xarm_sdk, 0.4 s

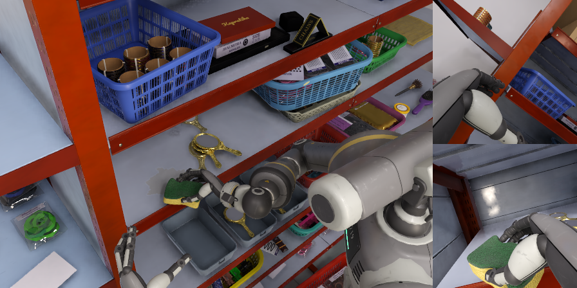R 490 -211 1164, 88 19 -43, 34 -89 31, 45, tips 13 9 105, 18 66 105, 3 66 106, -11 64 103, -24 60 92. L 456 115 1399, -19 -98 -1, -94 19 -27, 81, tips 13 10 103, 18 -89 104, 3 -89 105, -11 -90 102, -24 -88 86. Camera 319 477 1976, 9 -73 -68, -99 -14 2
right.set_servo_cartesian([489.7, -210.9, 1163.9, 144.2, -58.0, 52.3])
right.set_gripper_position(472)
right.move_thumb(13.3, 8.6, 104.9)
right.move_index(18.0, 65.9, 105.5)
right.move_middle(3.1, 66.0, 105.8)
right.move_ring(-10.6, 64.3, 102.7)
right.move_little(-23.8, 60.4, 91.7)
left.set_servo_cartesian([455.6, 115.0, 1399.0, -91.4, -74.2, 170.3])
left.set_gripper_position(850)
left.move_thumb(12.6, 10.3, 103.3)
left.move_index(17.8, -89.0, 104.3)
left.move_middle(3.3, -89.5, 105.3)
left.move_ring(-10.6, -90.1, 102.1)
left.move_little(-23.6, -87.9, 85.8)

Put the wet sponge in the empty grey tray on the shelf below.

right.set_servo_cartesian([444.5, -167.5, 1106.5, 154.3, -57.7, 34.1])
right.set_gripper_position(313)
right.move_thumb(13.0, 15.9, 104.8)
right.move_index(17.8, 62.8, 105.2)
right.move_middle(3.2, 63.1, 105.2)
right.move_ring(-10.5, 62.6, 102.1)
right.move_little(-23.2, 59.8, 91.6)
left.set_servo_cartesian([455.4, 115.2, 1399.2, -91.4, -74.2, 170.3])
